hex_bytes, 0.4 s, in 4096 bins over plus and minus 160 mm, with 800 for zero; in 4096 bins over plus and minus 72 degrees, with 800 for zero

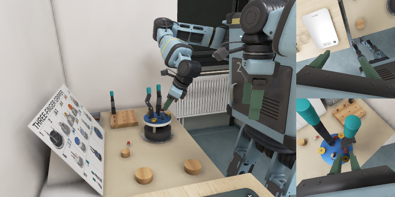R 72 327 824, -42 86 29, 30 -17 94, 24. L 251 190 453, 0 100 0, 30 0 95, 94. Base. Camera 473, -1 33 94, 100 4 0

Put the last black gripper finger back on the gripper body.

9E37E33B581B7A88C9C8D800800800800800800246800800800
